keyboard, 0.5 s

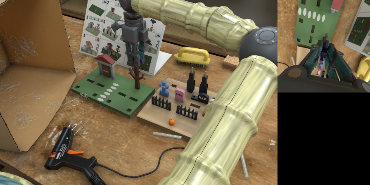R -36 614 896, 0 100 0, 56 0 83, 17. Base. Camera 782, -3 66 75, 100 4 0

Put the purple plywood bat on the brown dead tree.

> f12 w1 x7
